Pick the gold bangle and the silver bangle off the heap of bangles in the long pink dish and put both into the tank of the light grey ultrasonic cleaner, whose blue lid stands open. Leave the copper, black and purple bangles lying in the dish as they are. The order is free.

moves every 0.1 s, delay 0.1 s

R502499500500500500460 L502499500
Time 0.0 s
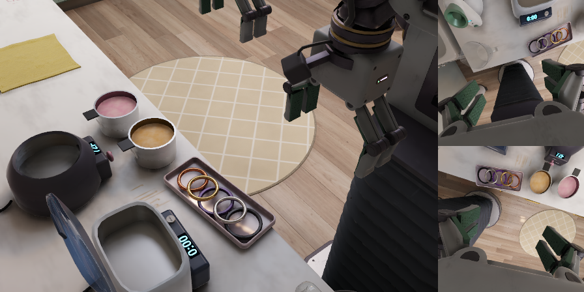C545 R506603435500600500442500582112e550559525 L537599355500600500442500581112e614553292

R499503497500500501460
R495509492499500501460
R489520486497501502460
R483531480495502503460
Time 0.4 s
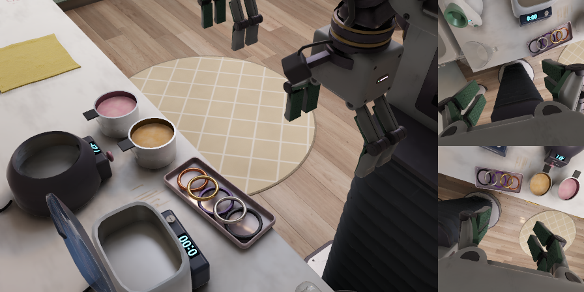C545 R503607432499600498443501582062e548559524 L537599355500600500442501581112e614553292

R480540478494503504464e482505492
R480544477493503505500e482507493
R481546478492503506500e483511495
R483548479491503507500e484515497
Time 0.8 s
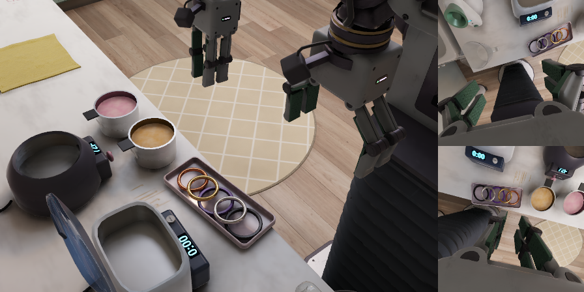C545 R494626423493599489446505584026e540562521 L537599355500600500442501581112e614553292

R485550482491503507500e485516498 L502498500
R487550484491503507500
R488552486491503507500
R491553488492503506500
